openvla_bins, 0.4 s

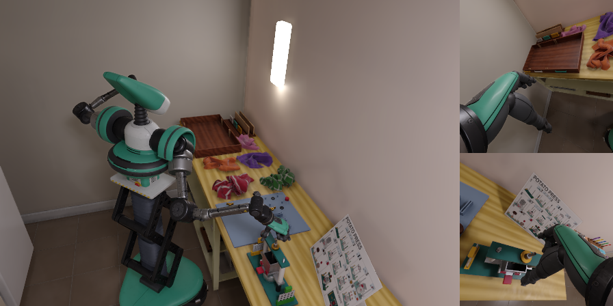R 195 357 1302, -4 85 53, 100 -1 9, 69, tips 15 -11 123, 15 101 125, 6 44 74, -10 41 66, -21 39 60. L -500 -287 1970, -4 86 52, -50 43 -75, 96, tips 15 12 123, 21 -106 124, 4 -106 125, -13 -107 122, -28 -104 102. Base. Camera 2044, 4 -85 -52

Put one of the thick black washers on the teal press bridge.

141 99 173 129 109 116 113 128 142 122 128 116 125 128 128 128 128 128 128 128 128 128 128 128 128 128 128 128 255 128 128 128 128 128 128 128 128 128 128 128 128 128 128 128 128 128 128
